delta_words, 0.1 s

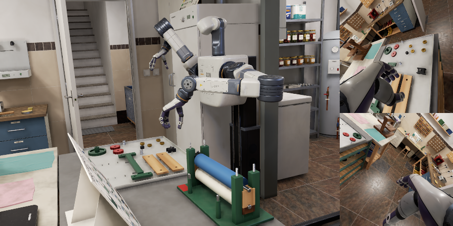R -82 121 2204, 0 100 0, -93 0 -36, 96, tips 15 -12 123, 21 106 124, 4 106 125, -13 107 122, -28 104 102. L -3 337 1342, 0 100 -1, 89 0 -46, 42, tips 15 -19 125, 21 -75 126, 4 -76 126, -12 -75 121, -27 -78 110. Base. Camera 501, -1 20 98, 100 6 0

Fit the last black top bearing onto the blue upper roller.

L left 6 down 11 away 24 cw 10 close 1t500501500i500500500m500500500r500500500l500501500 B500500500
